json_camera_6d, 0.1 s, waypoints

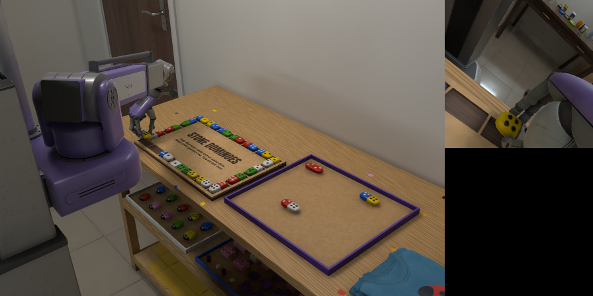R -277 -53 1804, 6 87 49, -79 34 -51, 24, tips 15 26 122, 24 66 123, 7 65 123, -8 29 64, -17 31 57. Base. Camera 883, -6 -87 -49
{"arm": {"position": [-0.277, -0.053, 1.804], "rotation": [0.606, 0.362, -0.708, -0.794, 0.339, -0.506], "gripper": 0.024, "thumb": [0.015, 0.026, 0.122], "index": [0.024, 0.066, 0.123], "middle": [0.007, 0.065, 0.123], "ring": [-0.008, 0.029, 0.064], "little": [-0.017, 0.031, 0.057]}, "base": [0.000, 0.000, 0.000]}

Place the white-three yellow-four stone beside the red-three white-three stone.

{"arm": {"position": [-0.278, -0.047, 1.808], "rotation": [0.597, 0.363, -0.715, -0.800, 0.334, -0.498], "gripper": 0.010, "thumb": [0.017, 0.039, 0.118], "index": [0.023, 0.061, 0.122], "middle": [0.006, 0.058, 0.121], "ring": [-0.008, 0.029, 0.062], "little": [-0.016, 0.030, 0.058]}, "base": [0.000, 0.001, 0.000]}
